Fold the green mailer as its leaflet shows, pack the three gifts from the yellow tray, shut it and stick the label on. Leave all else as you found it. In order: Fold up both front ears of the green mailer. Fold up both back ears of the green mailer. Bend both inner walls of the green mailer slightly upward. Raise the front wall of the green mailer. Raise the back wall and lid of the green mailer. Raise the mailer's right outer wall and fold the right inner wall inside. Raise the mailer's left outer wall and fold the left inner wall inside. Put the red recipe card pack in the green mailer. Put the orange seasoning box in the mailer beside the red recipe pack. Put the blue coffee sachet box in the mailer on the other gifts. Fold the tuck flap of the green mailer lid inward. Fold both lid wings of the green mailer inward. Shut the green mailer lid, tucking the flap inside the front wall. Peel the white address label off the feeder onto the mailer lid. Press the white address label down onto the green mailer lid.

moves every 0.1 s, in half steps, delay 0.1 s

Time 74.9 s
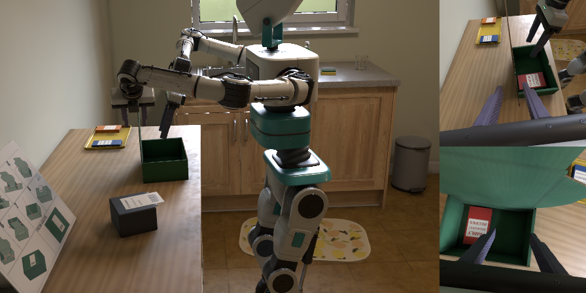C520 R438652708469595494483501598076e467575789 L426624644489577563598500518046e507584590

R454494621500504506500e546510604
R451494621500504506500
R450496620500504506500
R447496617502506507500
R437502610502506507500
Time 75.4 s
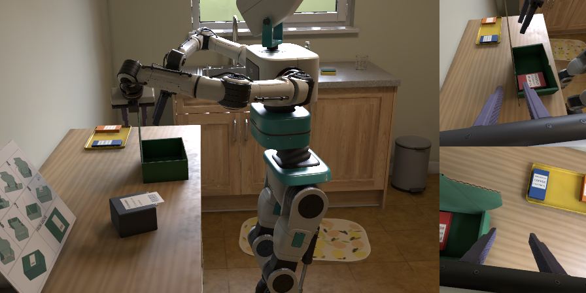C520 R425650741463593494486501599076e482581816 L426624644489577563598500518046e507584590

R424508601500504506500e536518541
R411514592500504506500e518510519
R402516584502504507500
R399518578502504507500
R397518577499504507500
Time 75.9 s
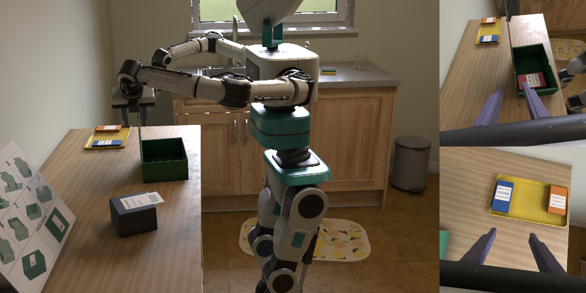C520 R402653768458591496490500599076e486585821 L426624644489577563598500518046e507584590

R397518577499504507500
R399518578500504508500
R399516575500504508500e463516463
R403516574500504508500e460514455
R416514562499504507500e458522451
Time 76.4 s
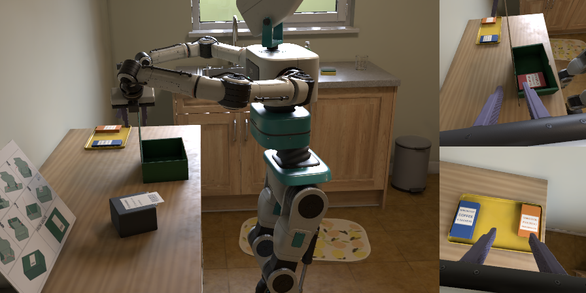C520 R375658790453588497493500600076e477590812 L426624644489577563598500518046e507584590

R434512545500504506500
R463506523
hold
hold
R498500496
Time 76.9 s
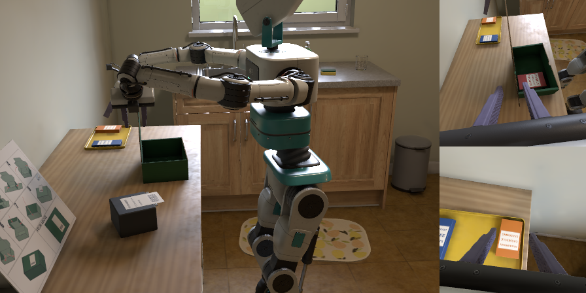C520 R364660799450587498495500600076e472594806 L426624644489577563598500518046e507584590

hold
R500506497499500501503
R500528497
R500554497500502500500
R498560496
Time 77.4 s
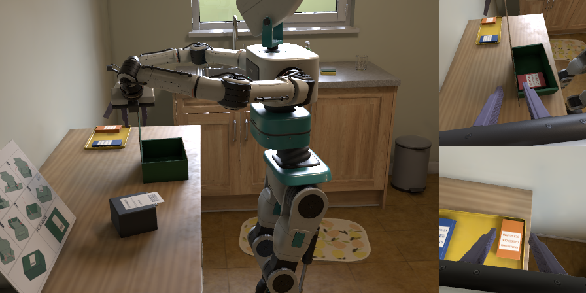C520 R364664799450586498495500600076e472597805 L426624644489577563598500518046e507584590

R500552497500502500500
R500540500
R500528500500500500496
R500514500
hold
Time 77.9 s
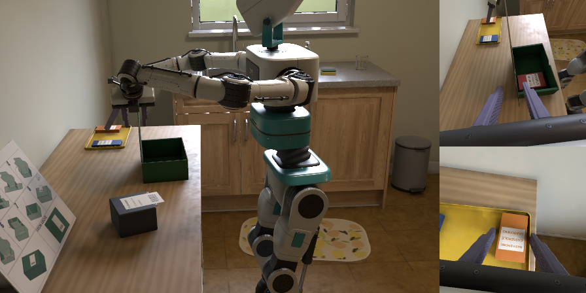C520 R364676798450587498496500600079e471601804 L426624644489577563598500518046e507584590

R500500500500500500496
hold
R500500500500500500496
hold
R500500500500500500496
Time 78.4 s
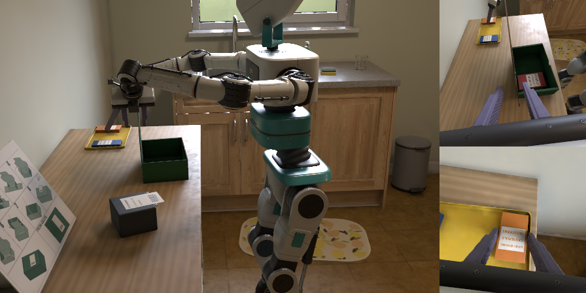C520 R364676798450587498496500600068e471602804 L426624644489577563598500518046e507584590

hold
R500500500500500500496
hold
R500500500500500500496
R500494500
R500460500
R506424497e509456517 Le500498500
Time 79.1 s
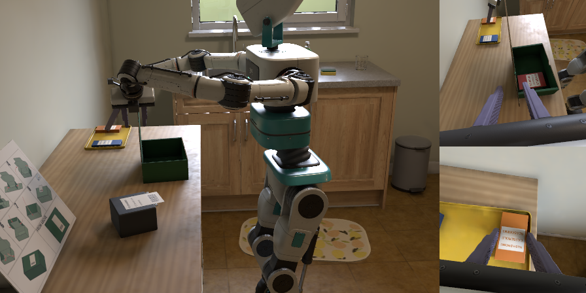C520 R364675798450587498496500600065e471600804 L426624644489577563598500518046e507584590

R531416475
R560430452500498500500
R582452434500496500500
R597470421499494499500
R604480413500494497500e540480539
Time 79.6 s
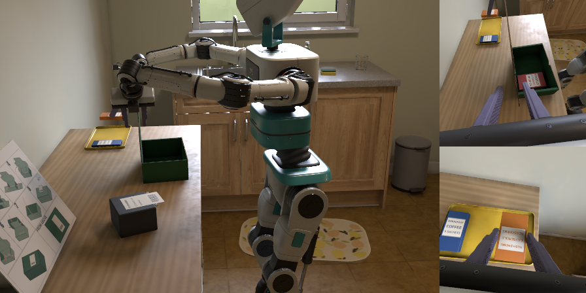C520 R378656787449586498495500600065e482589818 L426624644489577563598500518046e507584590

R605482412500494497500e535480530
R605482412499494499500
R607482413
R605480412500496497500
R605482412500494497500
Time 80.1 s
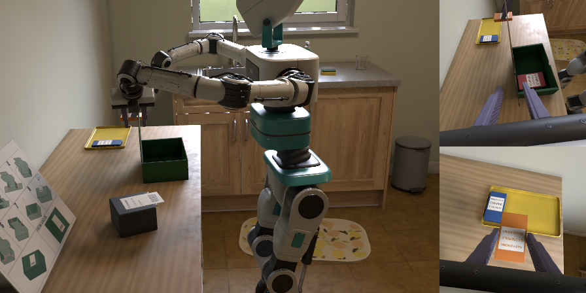C520 R406651763449586495490500600065e488585823 L426624644489577563598500518046e507584590

R605482412499494499500e489476485
R604480411499494499500
R593486401500494497500
R579496390500494497500
R553506377501494499500e428470396
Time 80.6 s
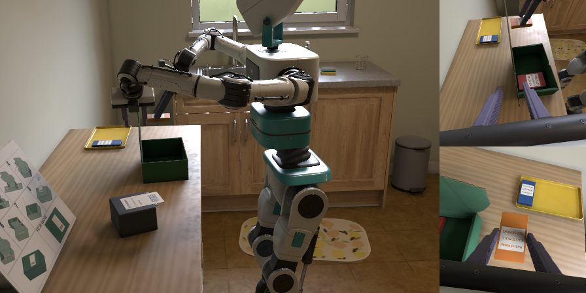C520 R433646737450586493485500599065e480578812 L426624644489577563598500518046e507584590

R527512367500494500500e428472374
R513512365
R510510368
R507520392
R502532423e480516424
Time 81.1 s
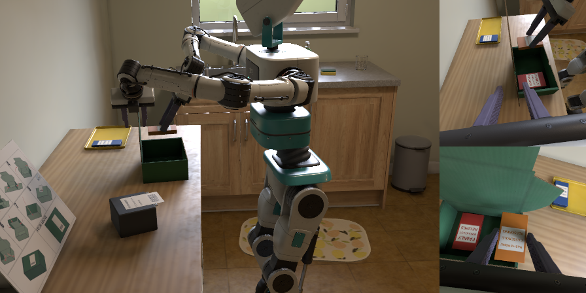C520 R439649702451587492483499598065e464575778 L426624644489577563598500518046e507584590

R498526460e491510462
R498510487
hold
hold
R500534500
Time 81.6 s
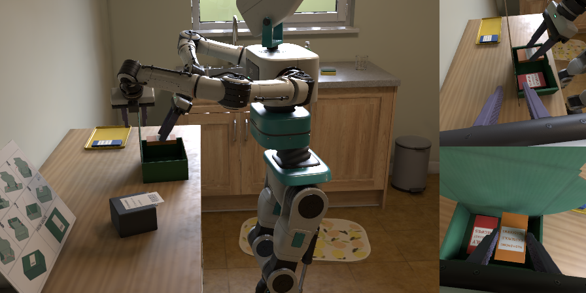C520 R439653695451586491482500598065e463576773 L426624644489577563598500518046e507584590

R497570500
R496586499
R496582499e491544486
R500564500e494532492
R500542500500500500510e497522492
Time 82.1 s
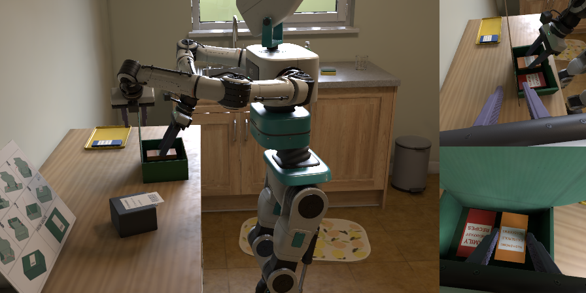C520 R438672694451587492483500598065e460588769 L426624644489577563598500518046e507584590

R500522500500500500509
hold
hold
R500492500
R500462500
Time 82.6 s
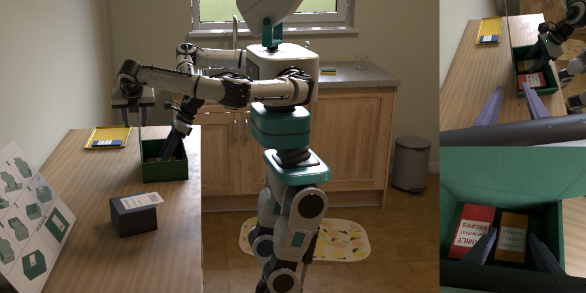C520 R438676694451587491482500598074e460589769 L426624644489577563598500518046e507584590

R500428506
R505404527e515440540
R507398552e523436567
R491422584500502497500e531456593
R472456607501504493500
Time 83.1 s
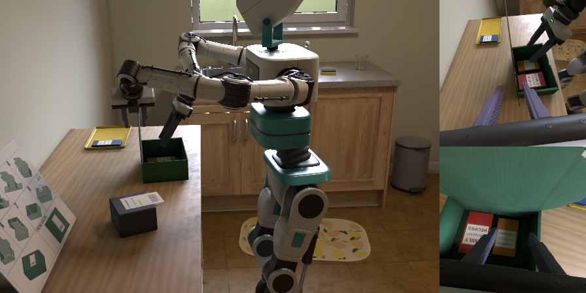C520 R439654702450586491482500598074e465576784 L426624644489577563598500518046e507584590

R457478618501504493500
R450486620501504493500
R447488620502504491500e555512597
R446488618502504491500e554512580
R446490618503504494500e552514567
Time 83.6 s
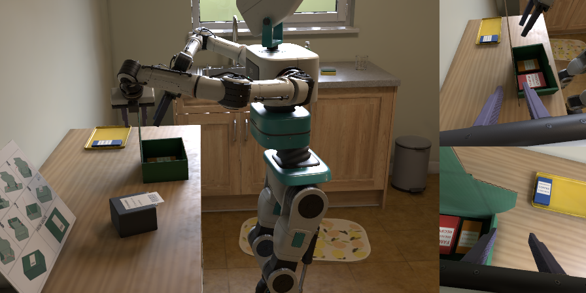C520 R427648735457590493486501599074e480579813 L426624644489577563598500518046e507584590

R443494613503506494500
R422502583501506493500
R400516547502504491500
R388528503504504493500
R384536472503504494500e427506408
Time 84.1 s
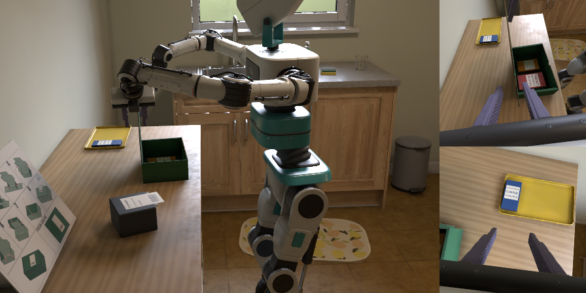C520 R405650757464593495490501599074e479582813 L426624644489577563598500518046e507584590

R388538460503504494500e429510394
R394536462503504497500
R407530466501502499500
R424524471501502499500
R454514479
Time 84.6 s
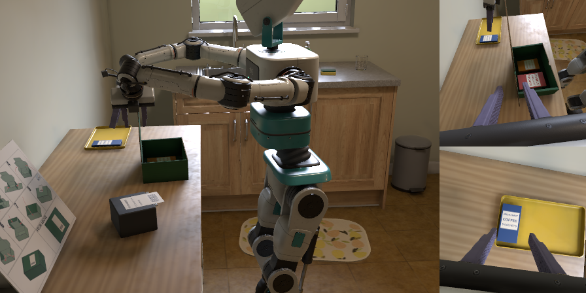C520 R377659749469595497493500600074e463589784 L426624644489577563598500518046e507584590

R484506488
hold
hold
R500500497500500500500
hold
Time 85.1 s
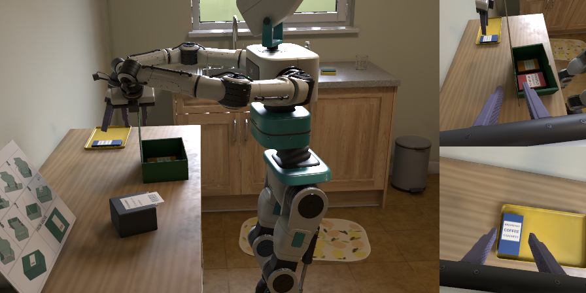C520 R374660747469595498494500600074e462590781 L426624644489577563598500518046e507584590

R501512499
R501538499
R501558499
R501562499
R501550499
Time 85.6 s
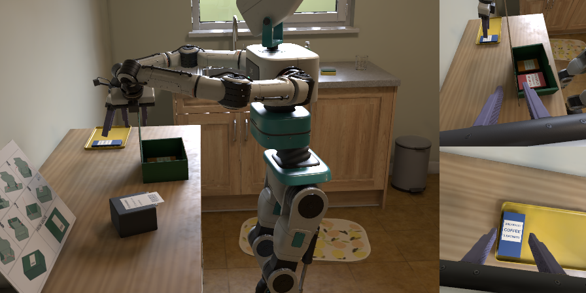C520 R374669747469595498494500600074e462595781 L426624644489577563598500518046e507584590

R500536500e497512494
R500524500500500500496
R500512500
hold
hold
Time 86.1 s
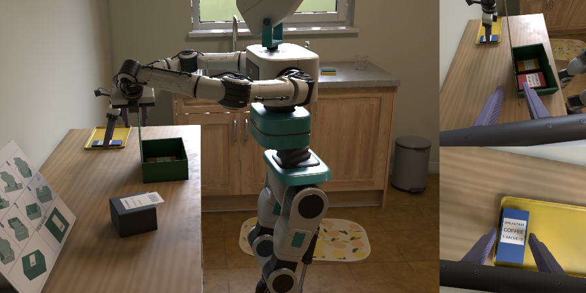C520 R374677747469595498494500600070e461598780 L426624644489577563598500518046e507584590

R500500500500500500496
hold
R500500500500500500496
hold
R500500500500500500496
